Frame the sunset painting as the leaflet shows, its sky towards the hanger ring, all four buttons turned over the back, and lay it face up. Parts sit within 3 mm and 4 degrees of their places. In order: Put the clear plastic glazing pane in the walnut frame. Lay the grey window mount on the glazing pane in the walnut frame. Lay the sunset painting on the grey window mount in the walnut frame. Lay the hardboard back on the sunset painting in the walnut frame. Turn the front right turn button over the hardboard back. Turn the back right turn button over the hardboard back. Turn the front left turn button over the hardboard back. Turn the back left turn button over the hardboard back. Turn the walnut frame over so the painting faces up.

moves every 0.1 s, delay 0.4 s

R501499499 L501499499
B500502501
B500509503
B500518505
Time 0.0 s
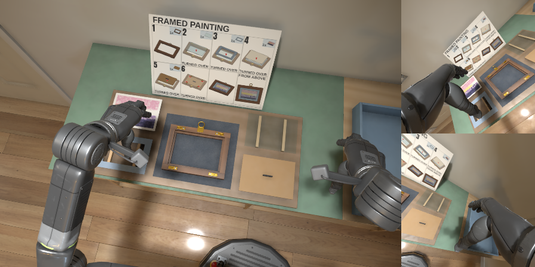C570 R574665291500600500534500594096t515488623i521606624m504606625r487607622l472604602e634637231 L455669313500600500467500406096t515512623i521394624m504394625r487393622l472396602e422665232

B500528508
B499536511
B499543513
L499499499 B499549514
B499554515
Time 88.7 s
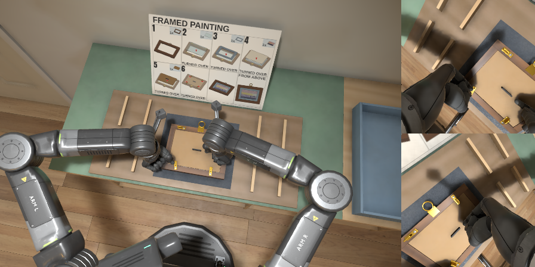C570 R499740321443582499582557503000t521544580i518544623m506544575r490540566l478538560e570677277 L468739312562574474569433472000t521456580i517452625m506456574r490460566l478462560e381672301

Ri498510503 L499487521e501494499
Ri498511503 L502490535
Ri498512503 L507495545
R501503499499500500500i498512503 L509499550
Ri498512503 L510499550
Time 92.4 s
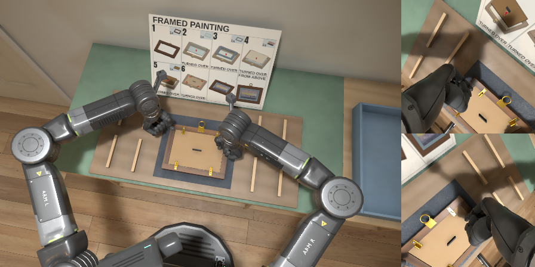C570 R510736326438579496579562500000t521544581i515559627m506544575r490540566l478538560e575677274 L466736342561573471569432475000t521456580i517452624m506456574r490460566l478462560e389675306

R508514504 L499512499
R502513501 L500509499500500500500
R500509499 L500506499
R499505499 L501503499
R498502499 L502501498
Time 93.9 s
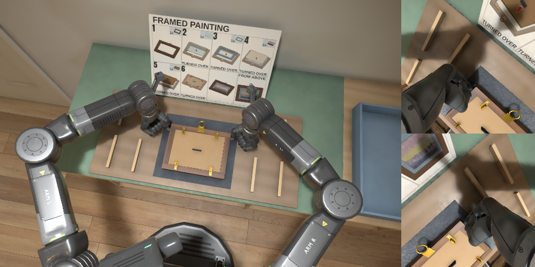C570 R521743334433573492574567496000t521544581i517548625m506544575r490540566l478538560e578685273 L464743344561573468570432478000t521456580i517451625m506456574r490460566l478462560e389679306

hold
Li501503499
R495498500500499501500 L504499498i501504499
R495495501 L504495499
R495488502499499501500 L504488500499501499500
R496480503499500501500 L504481502498500500500i501507498
R497471504499500501500e492485504 L504471503498500500500
R498465504498500501500i500498499 L504465503498500500500i501509497
R498460506497499501500i500497499 L504460504497501500500i501509497e513483499
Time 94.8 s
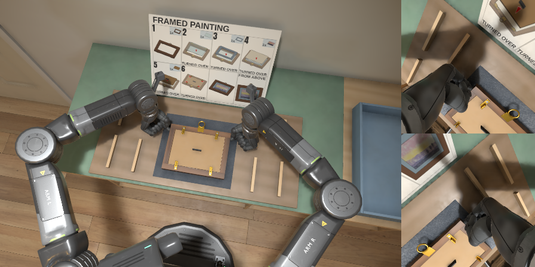C570 R521743334432573492574568496000t521544581i517549625m506544575r490540566l478538560e578685273 L464743344560573468570432478000t521456580i517449625m506456574r490460566l478462560e390679307

R498458507 L504459505497501500500i501509497
R497459506i500496499 L504459505499501499500
R497460504502500500500 L505460503502500499500i501509497
R496464500508500499500i501495498 L504463499508500498500
R496468496514500498500i501492497 L503468495514500497500i502509497
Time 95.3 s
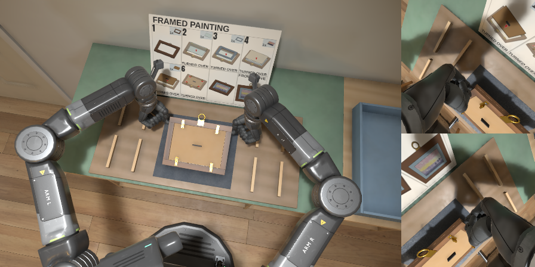C570 R521729336432572489573568493000t521544581i517551625m506544575r490540566l478538560e574678275 L464729346560572465571432481000t521456580i517450625m506456574r490460566l478462560e393673306

R495477491519499497500i501492497 L501477490519501495500i502510496e476483486
R495485487523499496500i502488495 L500485486522501495500e469487483
R493494482525499496500i502487495 L499494480524500495500
R492499477524500496500i502489496 L499499475524500495500
R490503471522500497500i502490497 L498502469522501495500
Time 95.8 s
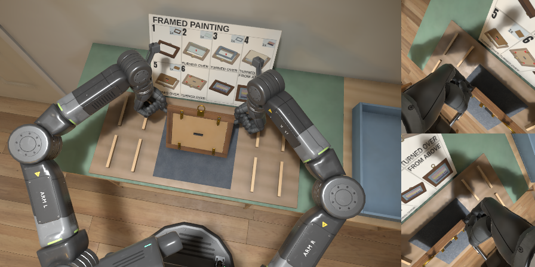C570 R521712338433574495574567499000t521544581i516553626m506544575r490540566l478538560e574670273 L465712348561574472570433475000t521456580i517451625m506456574r490460566l478462560e393665304

R489506467519499498500i502490497e520499474 L498505465519501495500
R489508464514499499500e516500478 L497508463514501496500
R488511463508499499500i501492497 L498510461508501497500
R488516464501499500500 L499514463501501499500
R488519467496499501500 L500518466496501500500
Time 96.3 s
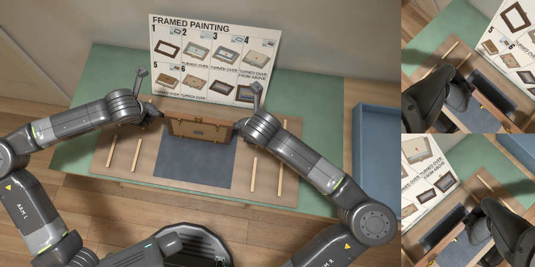C570 R520709330439575525579556523000t521544581i517550625m506544575r490540566l478538560e587668259 L463709340566575502566443450000t521456580i518454624m506456574r490460566l478462560e376661294

R489524472491499502500 L501523470491501501500i500506498
R490528477488499503500i500495498 L501528474487501502500e503504504
R492531484485499504500i501494498 L501531481485501503500i500505498
R493533489485499504500 L502532487485501503500i501508497
R494532493485499503500e497510511 L503532491485501502500
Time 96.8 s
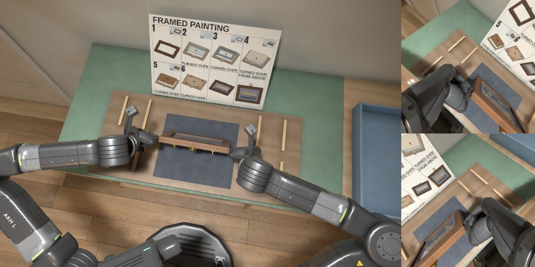C570 R517715313440573534580552530000t521544580i518546624m506544575r490540566l478538560e593669251 L459714323568572510564447444000t521456580i518454624m506456574r490460566l478462560e367663289

R495530495487499503500i501493497e495509511 L503530494487501502500
R495524497490499503500 L503524496490501501500i502511496
R496519498493499502500i501493497 L503518497492501501500
R496513499495499502500 L504513497494500500500i502511495
R496509499496500501500i501494497 L504510497496500500500i502512495
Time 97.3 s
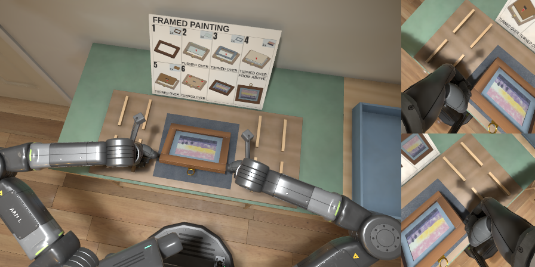C570 R515730304437576515577561516000t521544581i517548625m506544575r490540566l478538560e593675254 L458730314565576492567439458000t521456580i517449625m506456574r490460566l478462560e369668292

R496506500498500501500 L504507498498501500500i502512495
R495504500 L504504498499501500500i501509497
hold
Li502511496
Li502513495
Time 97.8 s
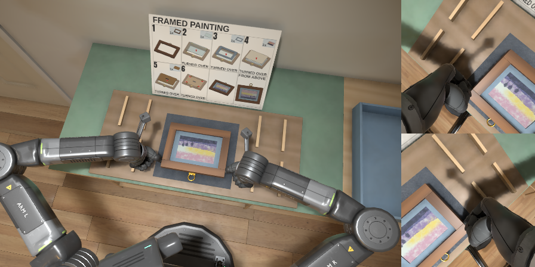C570 R515739303435576506576565509000t521544581i517547624m506544575r490540566l478538560e592679256 L458739313563575482568435466000t521456580i517450625m506456574r490460566l478462560e371672295

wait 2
R496499499 L503499498
R498499499500499501500i501495498 L502498499
R502497498i500496498 L498497499
R506495497 L494494500
R512488496 L488488501i502509496
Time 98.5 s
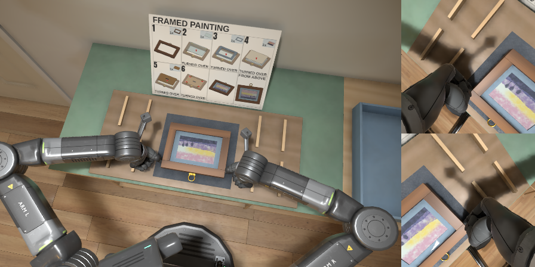C570 R515741303435576505576565508000t521544581i517547624m506544575r490540566l478538560e592680257 L458741313563576481568435467000t521456580i517452625m506456574r490460566l478462560e371673296

R517481495i500499499 L482482502
R520473495i500501500 L479474503i500499500
R521468495 L478468503i499497501e483491482
R522463496 L478463504i499494502
R522462495 L478462504i499494503
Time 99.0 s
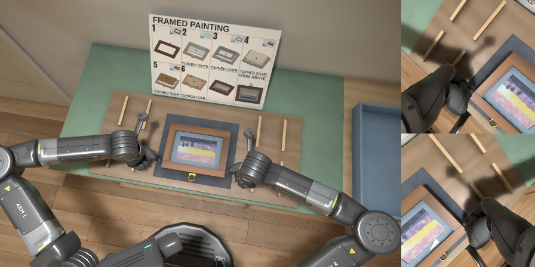C570 R517740303434575504575565508000t521543580i518544623m506544575r490540566l478538560e594680254 L456740314563575481568435466000t521456580i518458622m506456574r490460566l478462560e368673293

R520465495e504489483 L480465503i499495502
R517470496 L483470502
R512479497 L488478502
R507486498 L493486501
R503493499 L497493500
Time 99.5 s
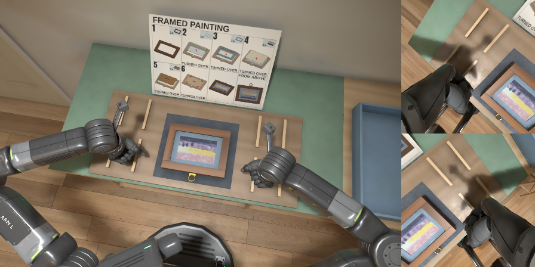C570 R528725301434575504575565508000t521543581i518544623m506544575r490540566l478538560e599676243 L446725315563575481568435466000t521456580i518456623m506456574r490460566l478462560e359670284

R501497499
L499499499
hold
hold
hold
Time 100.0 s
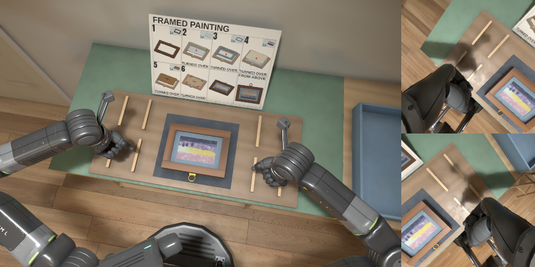C570 R534713300434575504575565508000t521543581i518544623m506544575r490540566l478538560e600673239 L439713317563575481568435466000t521456580i517452624m506456574r490460566l478462560e357668281

hold
hold
hold
hold
hold
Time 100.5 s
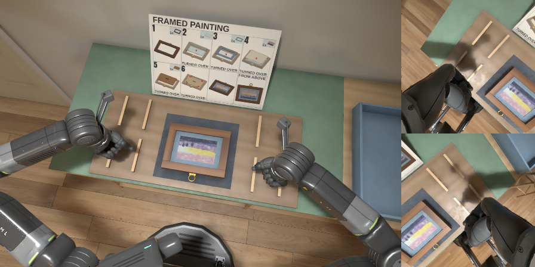C570 R534713300434575504575565508000t521543581i518544623m506544575r490540566l478538560e600673239 L439713317563575481568435466000t521456580i517452624m506456574r490460566l478462560e356669281

hold
hold
hold
hold
hold
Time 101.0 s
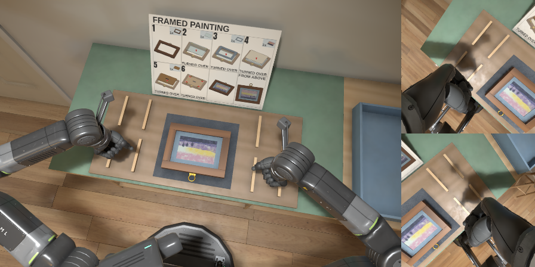C570 R534713300434575504575565508000t521543581i518544623m506544575r490540566l478538560e600673239 L439713317563575481568435466000t521456580i517452624m506456574r490460566l478461560e356669281

done
